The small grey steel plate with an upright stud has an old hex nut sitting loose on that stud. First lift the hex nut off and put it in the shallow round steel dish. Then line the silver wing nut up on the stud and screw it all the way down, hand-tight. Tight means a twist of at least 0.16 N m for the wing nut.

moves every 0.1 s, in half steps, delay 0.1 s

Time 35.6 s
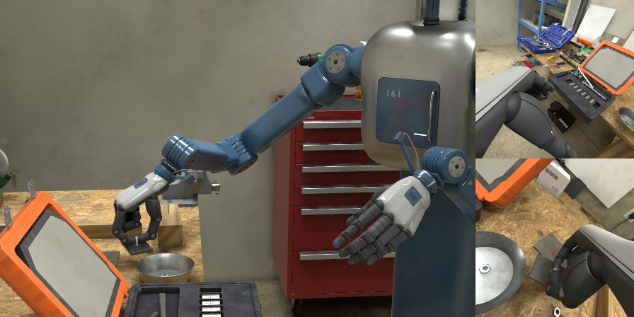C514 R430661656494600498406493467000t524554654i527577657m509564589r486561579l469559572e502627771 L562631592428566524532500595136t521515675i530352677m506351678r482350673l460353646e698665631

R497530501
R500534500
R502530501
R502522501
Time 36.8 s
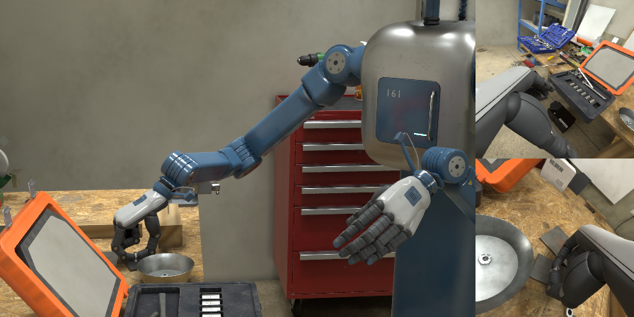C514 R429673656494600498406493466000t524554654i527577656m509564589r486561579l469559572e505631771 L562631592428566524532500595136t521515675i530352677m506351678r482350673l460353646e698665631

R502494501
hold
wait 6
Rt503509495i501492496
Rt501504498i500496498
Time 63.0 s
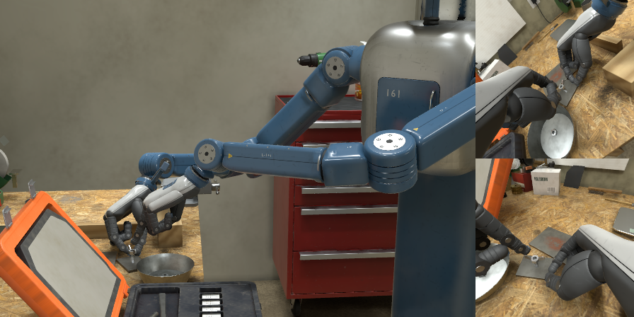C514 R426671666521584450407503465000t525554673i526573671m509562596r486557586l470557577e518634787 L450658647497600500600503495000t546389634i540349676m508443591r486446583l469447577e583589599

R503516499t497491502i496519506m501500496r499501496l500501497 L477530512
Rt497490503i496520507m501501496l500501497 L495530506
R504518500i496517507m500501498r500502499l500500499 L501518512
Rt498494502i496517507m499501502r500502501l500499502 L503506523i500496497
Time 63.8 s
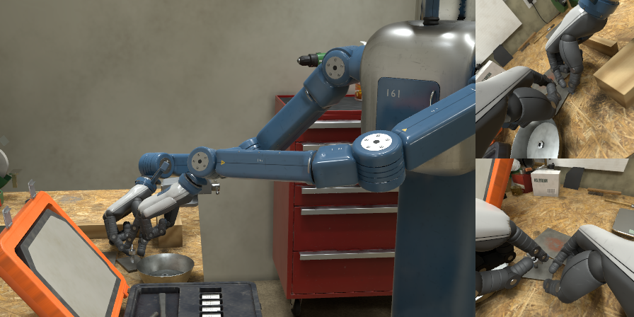C514 R425670666521583449406502465008t521538676i525575672m509562599r486558589l470556580e518635787 L448664655496600500600504495000t546389634i541343672m508443591r486446583l469447577e581593606

Ri494539508m500500503r500500503l500500502 Li502499496
R503520499i493540507m500500503l500500502 L501498498i501498497
Ri494539505m500500503r500500503l500500502 Li499503501
R507522494i495530502m499500503 Li499503503
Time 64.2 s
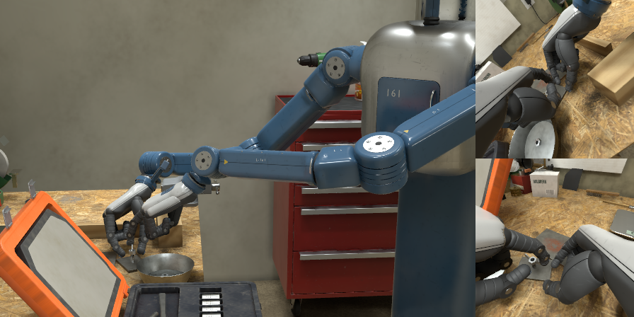C514 R424670667520584449406501465021t521538676i521599678m509562603r486558592l469556583e519634788 L449664656497600500600503495000t546389634i542341668m508443591r486446583l469447577e582593605

R509520491i496523501r500500502l501499502 Li498504504
Ri496519501 Li499503503
R505518498i497516501 L501498503i499499501
Ri497513501 Li499501501
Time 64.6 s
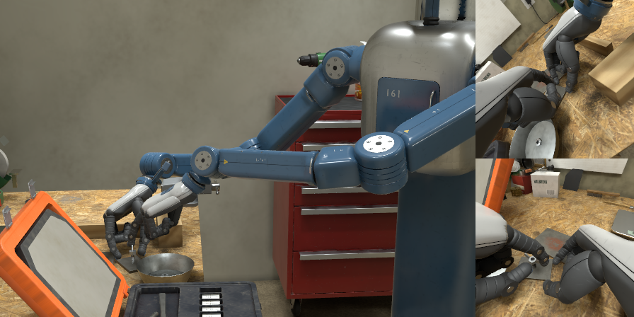C514 R425670666519584449406500465024t521538676i520604679m509562605r486557594l470555585e519635787 L449664655496600500600504495000t546389634i541344672m508443591r486446583l469447577e582593605

Ri497511501 Li499500500
R503518497i497509501
R503516497i497508501 L499500497
R505508498i497506501 L494502493
R505502498t500501500i500495499 L491502487
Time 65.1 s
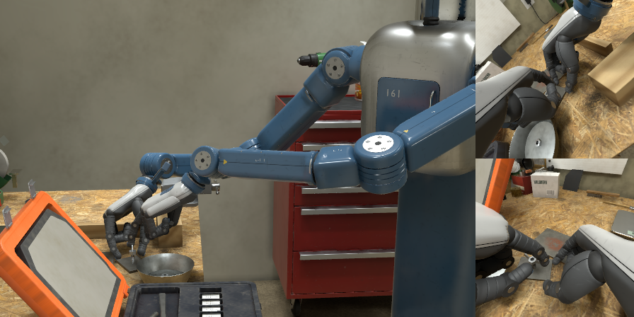C514 R425670666519584449406500465023t521538676i521603680m509561605r486557594l470555585e519635787 L449664655497600500600503495000t546389634i540344672m508443591r486446583l469447577e582593605

R505496498i501489498 L488500479i501500500
R502490495502496496500t501510498i503479496m500500498r500500497l500500498 L490498474
R500488491502490496500t502521494i504470492m500500495r500500496l501500496 L495498473
R492490488502486496500t502529490i505468488r500500496l501501496 L497498477
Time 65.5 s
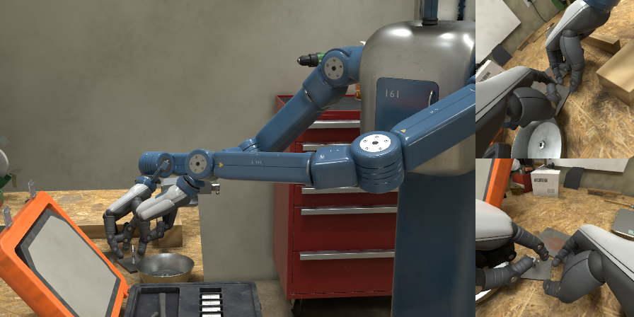C514 R425669665522584450407502463009t522545675i522588677m509561603r486557592l470555583e516633786 L446665651497600500600503495000t546389634i541344672m508443591r486446583l469447577e581592606

R489496486503486497500t501519494i503482493m500500495r500500496l501501496 L501498478i499500500
R489502486501486498500t498483505i497519506m500500503r500500503l500500503 L503498484
R492504490500490500500m499499505r500500503l500498504
R495504496500494500500l500499503
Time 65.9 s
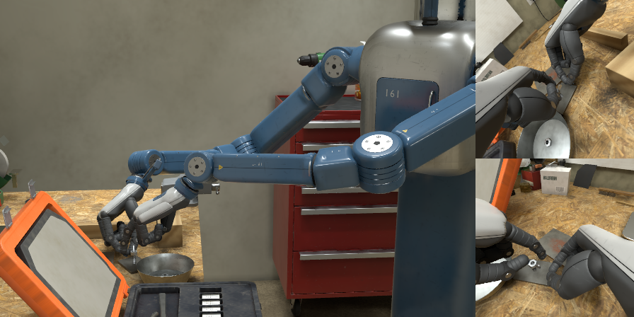C514 R423669662529584454411505454000t522552674i523581675m509561602r486557591l470556582e511630783 L445665647497600500600503495000t546389634i541344672m508443591r486446583l469447577e581592605

Rt499490502i499510502m499501503r500500502l500500502
Ri499509502
Ri499509502
Rt500496501i499509502m499500500
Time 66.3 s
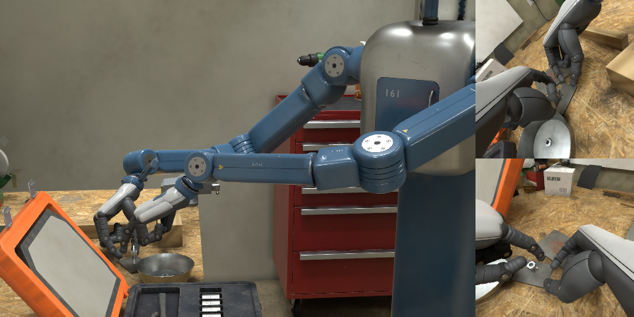C514 R422669662529584454412505452014t521540676i523589677m508562606r486557594l470555585e510630782 L445665647497600500600503495000t546389634i540344672m508443591r486446583l469447577e581592605

hold
R508508497t500498501i499507502
Rt501504500i499500500m500500498r499500499l500500499
Rt501509498i501495498m501499495r500500496l501500496
Rt501510498i501494498l501501496
Rt500506499i500497500m501500495r500500496l501501496 L503498499
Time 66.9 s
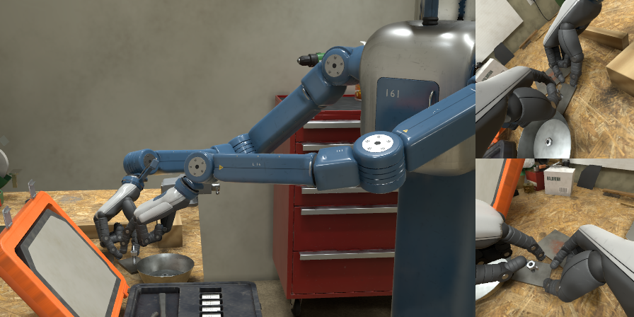C514 R422669662530584455412505452007t522545675i524586676m508562602r486557590l470556581e510630782 L445665647497600500600503495000t546389634i540344672m508443591r486446583l469447577e581592605

Rt499495501i498506502m501500503r500500503l500500503
Rt498492502i497507502m500500503r500500503l500500503
Rt498492502i497509502m500500503r500500503
Rt499493501i498508501m500500502r500500502l500500501
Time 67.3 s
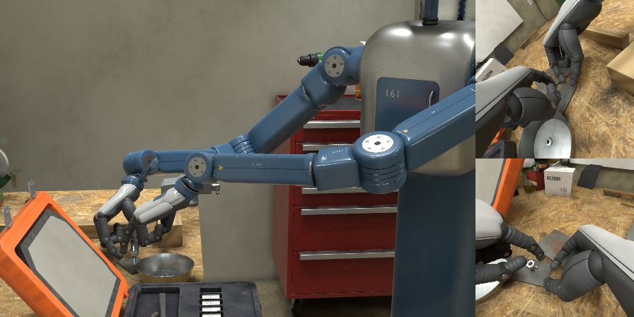C514 R422669662530584454412505452010t522543676i522588677m509562604r486557592l470556583e510630782 L445665646497600500600503495000t546389634i540344672m508443591r486446583l469447577e582592605

R502496501t499494501i498508501
hold
R503498499t500501500
Rt501503499i500499500
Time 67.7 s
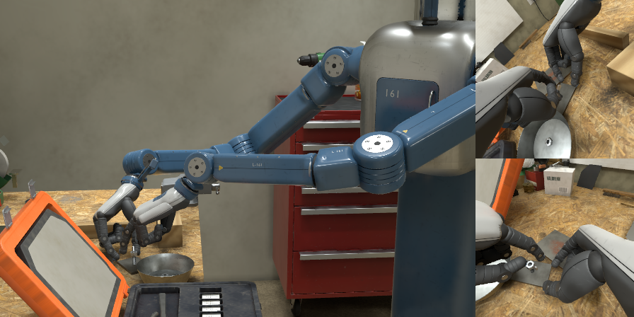C514 R422669662530584454412505452020t521537677i521595678m509562606r486557594l470556584e510630782 L445665646497600500600503495000t546389634i540344672m508443591r486446583l469447577e582592605

Ri501498500m499500500 L504496500
Rt500502500
R502492501t500501500i501497500
R503484499
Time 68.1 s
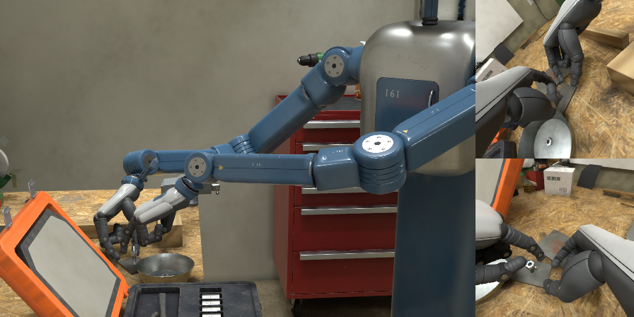C514 R422669662530584454412505452016t521541677i522594678m508562606r486557594l470556584e510630782 L445665646497600500600503495000t546389634i540344672m508443591r486446583l469447577e582592605

R503480499499498502500i499497500
R504482502
R504486500499496502500i499498499
R508492493497496501500t500505499i500494498m500500499r499500499
